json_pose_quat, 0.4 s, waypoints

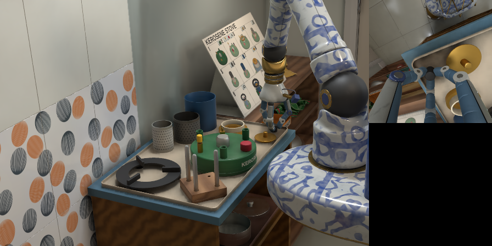R 363 -325 825, 1 0 -100, 79 61 0, 14, tips 0 -16 146, 13 8 146, -12 7 145. Base. Camera -292 1380 1610, 46 -80 -39, -88 -48 -6
{"arm": {"position": [0.363, -0.325, 0.825], "rotation": [0.003, 0.441, 0.897, 0.000], "gripper": 0.014, "thumb": [0.000, -0.016, 0.146], "index": [0.013, 0.008, 0.146], "middle": [-0.012, 0.007, 0.145]}, "base": [0.000, 0.000, 0.000]}

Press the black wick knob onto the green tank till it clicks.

{"arm": {"position": [0.369, -0.312, 0.844], "gripper": 0.011, "thumb": [0.000, 0.007, 0.132], "index": [-0.015, -0.009, 0.125], "middle": [0.014, -0.008, 0.125]}}
